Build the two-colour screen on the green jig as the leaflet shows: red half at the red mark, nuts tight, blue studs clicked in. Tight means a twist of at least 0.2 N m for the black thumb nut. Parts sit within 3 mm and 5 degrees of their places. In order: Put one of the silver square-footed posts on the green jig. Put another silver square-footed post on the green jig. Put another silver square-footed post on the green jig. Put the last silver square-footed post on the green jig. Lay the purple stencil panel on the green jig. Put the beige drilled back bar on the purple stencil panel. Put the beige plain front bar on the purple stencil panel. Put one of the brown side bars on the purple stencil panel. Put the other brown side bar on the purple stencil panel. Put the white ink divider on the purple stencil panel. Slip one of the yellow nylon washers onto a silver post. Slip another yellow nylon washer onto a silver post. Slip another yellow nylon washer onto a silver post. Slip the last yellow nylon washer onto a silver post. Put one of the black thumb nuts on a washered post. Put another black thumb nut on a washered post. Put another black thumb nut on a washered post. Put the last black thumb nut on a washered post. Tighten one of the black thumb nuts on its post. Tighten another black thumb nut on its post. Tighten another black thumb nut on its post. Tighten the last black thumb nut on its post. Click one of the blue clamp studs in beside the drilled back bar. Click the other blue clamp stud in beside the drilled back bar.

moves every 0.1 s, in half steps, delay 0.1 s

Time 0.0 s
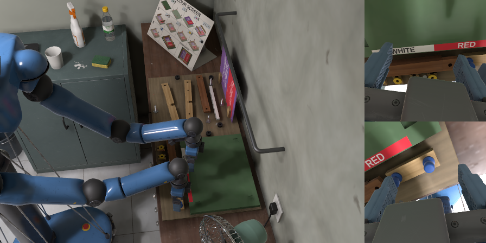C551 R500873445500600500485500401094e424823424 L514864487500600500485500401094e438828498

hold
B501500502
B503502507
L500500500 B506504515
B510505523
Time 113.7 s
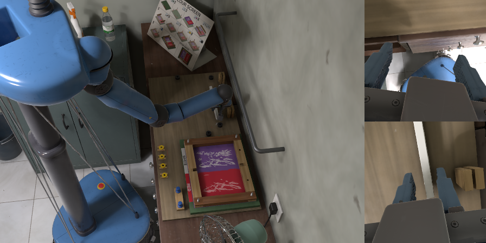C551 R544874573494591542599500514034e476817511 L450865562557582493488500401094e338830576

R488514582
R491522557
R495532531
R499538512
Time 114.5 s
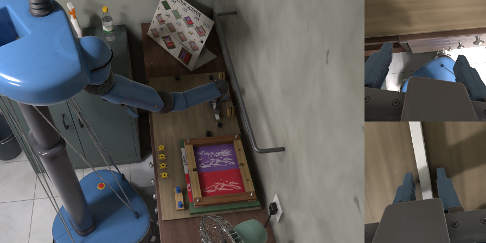C551 R542884589494591542599500514034e481809522 L450865562557582493488500401094e338830576

R497498500500500500474
hold
hold
hold
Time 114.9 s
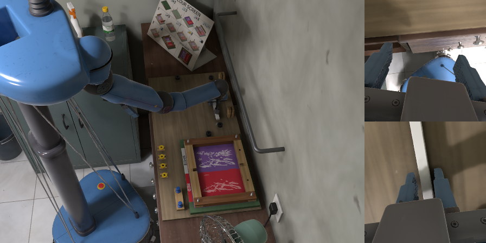C551 R542884589494591542599500514020e481810522 L450865562557582493488500401094e338830576

hold
hold
R501500498500500500494
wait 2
R500472500
R500446497
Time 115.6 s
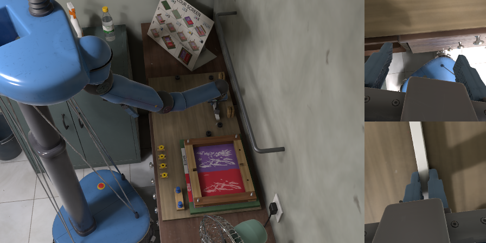C551 R542884589494591542599500514013e481809522 L450865562557582493488500401094e338830576

R499432477500510500500
R500434451500522500500
R501458422502534501500
R504482402502544501500
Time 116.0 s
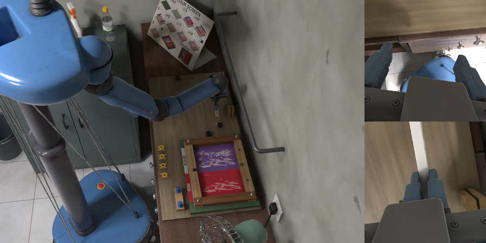C551 R542870582500591542600499502013e476816517 L450865563557582493488500401094e338830576

R506496391500548500500
R506498391500548500500
R505498393500548500500
R506498391500548500500
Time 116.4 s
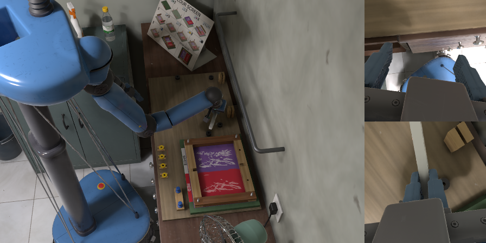C551 R543868559514590540594500467013e464825504 L450865562557582493488500401094e338830576

R505496390499550502500
R503496389499550502500
R505496390500548500500
R505498390500548500500
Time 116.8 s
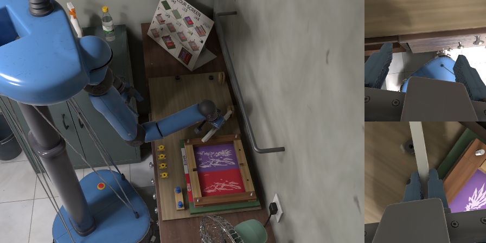C551 R544867535527591533576500435013e453830495 L450865562557582493488500401094e338830576

R503498389498548499500
R503496389498548499500
R503496389499548502500
R503496389499548502500
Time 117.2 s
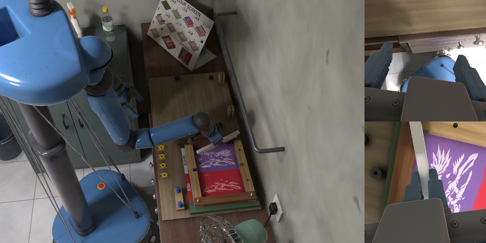C551 R544866510537590521548500412013e445832490 L450865562557582493488500401094e338830576

R502498394498546499500
R502504404498542499500
R501520437500528500500
R499534470500514500500
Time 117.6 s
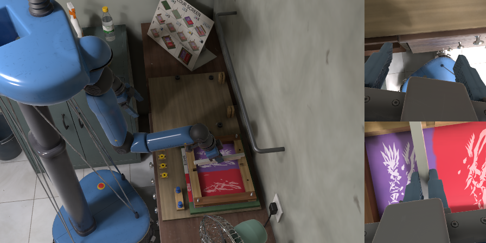C551 R544867489542590508517500402013e442832488 L450865562557582493488500401094e338830576

R500524490
R500508500
hold
hold
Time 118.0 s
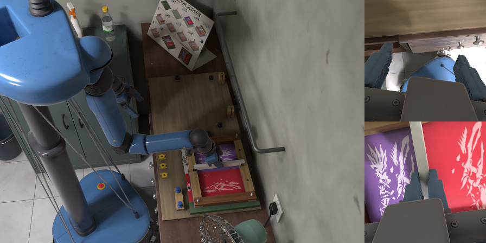C551 R544871487542590506514500401013e441833487 L450865562557582493488500401094e338830576

R499502502515500503500
R498506503531500508500
R497512505539500508500
R498518506537500507500
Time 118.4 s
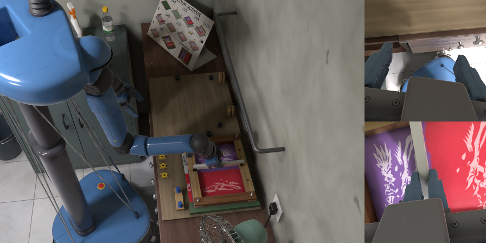C551 R544872487539590520514516402013e442832487 L450865562557582493488500401094e338830576

R500516503522500503500
R500510500
R498506499
R498504499
